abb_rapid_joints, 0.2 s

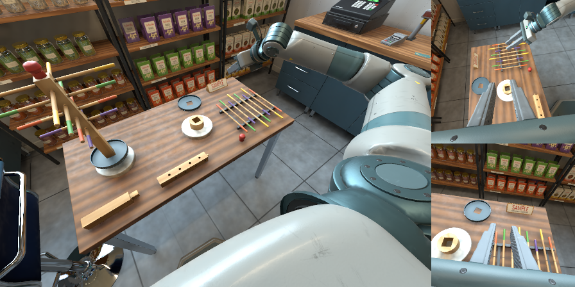R joints 67 73 -60 114 -124 62 40, 694 -451 1059, 75 3 -66, 6 -100 3, 30. L joints 99 2 -40 55 -92 100 -26, 702 -95 1342, 6 -64 -76, -99 -10 0, 30. Torso joints 704. Base. Camera 122 -39 1422, 54 -30 -79, -49 -87 0
T_ROB_R: MoveAbsJ [67.5,72.7,-60.0,114.1,-123.8,62.1,40.3], vmax, fine, tool0;
T_ROB_R: g_MoveTo 30.4;
T_ROB_L: MoveAbsJ [99.2,2.0,-40.3,55.4,-91.9,100.5,-25.7], vmax, fine, tool0;
T_ROB_L: g_MoveTo 30.0;
Set_torso [703.9];
Set_base [0.0,0.0,0.0];

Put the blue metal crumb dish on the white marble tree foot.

T_ROB_R: MoveAbsJ [65.2,64.6,-61.4,107.3,-130.4,62.4,43.6], vmax, fine, tool0;
T_ROB_L: MoveAbsJ [99.1,2.0,-40.3,55.5,-91.9,100.4,-25.7], vmax, fine, tool0;
